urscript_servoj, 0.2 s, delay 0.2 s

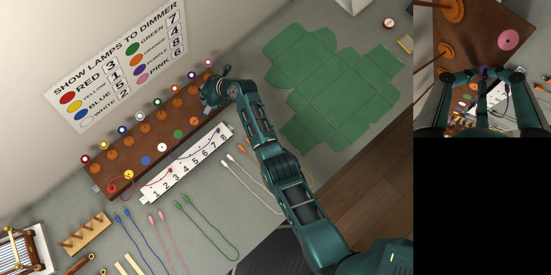R joints 46 53 36 30 -51 156, 571 -396 852, 19 17 -97, -87 48 -9, 21, tips 0 -18 153, 17 10 153, -16 9 152. Torso joints 647. Base. Camera 352 89 2211, 13 -27 -96, -91 -41 0
servoj([0.8065, 0.9295, 0.6347, 0.5247, -0.8985, 2.7268])
rq_move(219)
set_thumb([0.000, -0.018, 0.153])
set_index([0.017, 0.010, 0.153])
set_middle([-0.016, 0.009, 0.152])
set_torso([0.647])
set_base([0.000, 0.000, 0.0000])

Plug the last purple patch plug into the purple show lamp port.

servoj([0.8077, 0.9244, 0.6720, 0.5137, -0.9274, 2.7462])
rq_move(220)
set_index([0.015, 0.009, 0.153])
set_middle([-0.016, 0.009, 0.153])
set_base([0.000, 0.000, 0.0002])
